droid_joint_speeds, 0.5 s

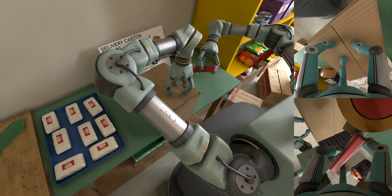R joints 95 39 -101 74 -65 106 -89, 482 -143 164, -47 65 -60, -27 -75 -61, 58, tips 0 -5 141, 41 30 147, -49 27 146. L joints 120 29 -102 116 -95 99 144, 399 96 219, 0 0 -100, -4 100 0, 50, tips 0 33 147, 29 -17 146, -29 -16 146. Torso joints 273. Base. Camera 55 432 733, 55 -30 -78, -49 -87 -2

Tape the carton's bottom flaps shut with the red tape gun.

[-0.04, 0.01, 0.04, -0.04, 0.08, 0.01, 0.01, 0.69, 0.000, 0.000, 0.000, 0.000, 0.000, 0.000, 0.000, 0.000, 0.000, 0.00, 0.00, 0.00, 0.00, 0.00, 0.00, 0.00, 0.64, 0.000, 0.000, 0.000, 0.000, 0.000, 0.000, -0.002, -0.001, 0.001, 0.000, 0.000, 0.000, 0.000]
